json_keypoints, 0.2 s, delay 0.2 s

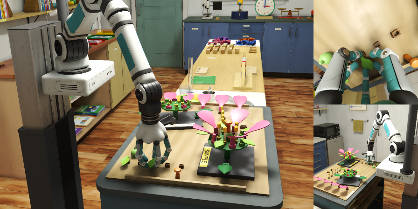R 477 -310 38, 0 5 -100, 0 -100 -5, 41, tips 0 -28 147, 27 -9 147, 17 23 147, -17 23 147, -27 -9 147. Base. Camera 770 -1396 634, -23 92 -33, 97 23 -3
{"arm": {"points": [477.0, -316.7, 158.2, 477.1, -279.7, 40.1, 476.9, -340.4, 36.7], "thumb": [0.0, -28.3, 147.0], "index": [27.3, -8.7, 146.9], "middle": [16.8, 22.6, 147.2], "ring": [-16.9, 23.1, 146.8], "little": [-26.8, -8.6, 146.9]}, "base": [0.0, 0.0, 0.000]}

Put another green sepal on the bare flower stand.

{"arm": {"points": [476.9, -315.8, 157.7, 477.0, -287.6, 39.0, 476.8, -331.4, 36.8], "thumb": [0.0, -21.9, 145.2], "index": [18.8, -6.0, 144.1], "middle": [10.6, 15.3, 143.8], "ring": [-11.9, 16.9, 144.2], "little": [-19.0, -6.5, 144.0]}, "base": [-0.2, -0.2, 0.000]}
